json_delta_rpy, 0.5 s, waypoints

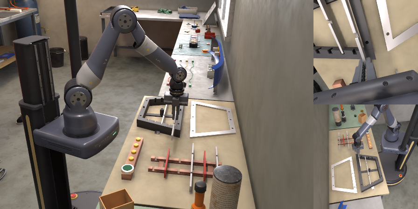R 404 274 882, 0 0 -100, 96 29 0, 6. Camera 864 -978 1579, -37 82 -43, 91 42 2

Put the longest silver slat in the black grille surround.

{"arm": {"position": {"x": -76.8, "y": 155.9, "z": -10.1}, "rotation": {"roll": 1.1, "pitch": 0.1, "yaw": 0.0}, "grip": 0.00}}
